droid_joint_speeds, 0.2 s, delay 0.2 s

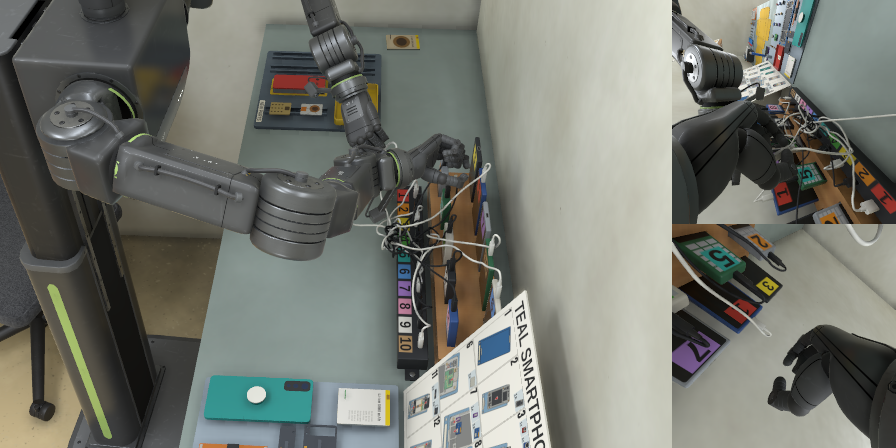R joints 91 22 -121 103 -21 -54 37, 611 20 234, 98 -12 -14, 12 99 0, 9, tips 14 24 90, 15 55 91, 5 36 63, -8 34 56, -18 33 50. L joints 75 59 -92 130 50 -39 -16, 455 99 186, 56 2 -83, -2 100 1, 1, tips 14 -29 91, 15 -47 93, 5 -38 52, -8 -37 47, -19 -35 43. Torso joints 791. Base. Camera 492 -991 1109, -7 70 -71, 99 11 0

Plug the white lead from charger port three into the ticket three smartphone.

[0.00, 0.00, 0.00, 0.00, 0.00, 0.00, 0.00, 0.90, 0.000, 0.000, 0.000, 0.000, 0.000, 0.000, 0.000, 0.000, 0.000, 0.000, 0.000, 0.000, 0.000, 0.000, 0.000, 0.02, -0.22, -0.05, -0.21, 0.78, -0.18, -0.15, 1.00, -0.005, 0.015, 0.005, -0.005, -0.010, 0.005, 0.000, 0.000, 0.000, 0.000, 0.000, 0.000, 0.000, 0.000, 0.000, 0.000, 0.000, 0.000, 0.00]
